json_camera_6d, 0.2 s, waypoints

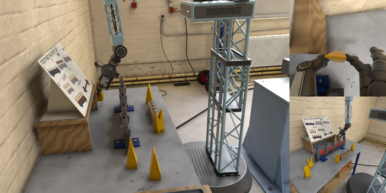R -282 -43 1616, -47 85 24, 2 -26 97, 36, tips 0 -31 175, 30 103 172, 0 28 178, -30 104 172. Camera 660, -4 -93 -37
{"arm": {"position": [-0.282, -0.043, 1.616], "rotation": [-0.884, -0.456, -0.106, 0.019, -0.260, 0.965], "gripper": 0.036, "thumb": [0.000, -0.031, 0.175], "index": [0.030, 0.103, 0.172], "middle": [0.000, 0.028, 0.178], "ring": [-0.030, 0.104, 0.172]}}

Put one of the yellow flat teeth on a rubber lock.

{"arm": {"position": [-0.274, -0.082, 1.602], "rotation": [-0.885, -0.455, -0.097, 0.027, -0.259, 0.966], "gripper": 0.022, "thumb": [0.000, -0.005, 0.165], "index": [0.030, 0.096, 0.175], "middle": [0.000, -0.013, 0.158], "ring": [-0.030, 0.097, 0.176]}}
